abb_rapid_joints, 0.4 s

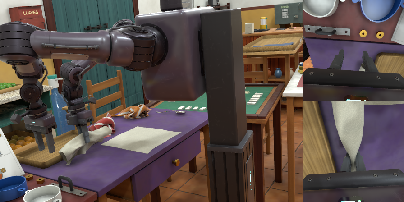R joints 96 3 -120 73 -64 22 80, 491 -2 868, -14 2 -99, -98 15 14, 10. L joints 108 49 -121 105 -67 9 45, 471 230 928, 0 -8 -100, 99 -15 1, 45. Torso joints 749. Base. Camera -419 1076 1341, 46 -85 -24, -89 -45 -11
T_ROB_R: MoveAbsJ [96.2,3.0,-120.5,73.0,-63.9,22.0,80.2], vmax, fine, tool0;
T_ROB_R: g_MoveTo 10.2;
T_ROB_L: MoveAbsJ [107.8,49.4,-120.7,104.8,-67.1,9.4,45.3], vmax, fine, tool0;
T_ROB_L: g_MoveTo 45.4;
Set_torso [749.4];
Set_base [0.0,0.0,0.0];

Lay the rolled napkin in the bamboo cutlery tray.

T_ROB_R: MoveAbsJ [96.3,3.1,-120.4,73.2,-64.0,22.1,80.3], vmax, fine, tool0;
T_ROB_R: g_MoveTo 5.2;
T_ROB_L: MoveAbsJ [104.0,50.5,-120.8,96.6,-58.4,19.4,38.7], vmax, fine, tool0;
T_ROB_L: g_MoveTo 68.5;
Set_torso [748.6];
